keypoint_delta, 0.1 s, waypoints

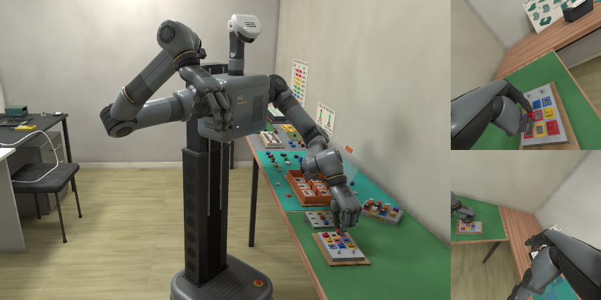R -35 210 806, 0 100 0, 74 0 -67, 96, tips 17 -13 122, 29 106 123, 6 107 125, -18 107 121. L 381 583 912, 0 100 -3, -41 3 91, 2, tips 16 -32 124, 24 -58 125, 6 -44 68, -13 -42 60. Base. Camera 644, 1 34 94, 100 -2 0

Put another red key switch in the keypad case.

R500501501 L498512493502500494498500502t501494498i500505498m500500500r500500501 B500500500
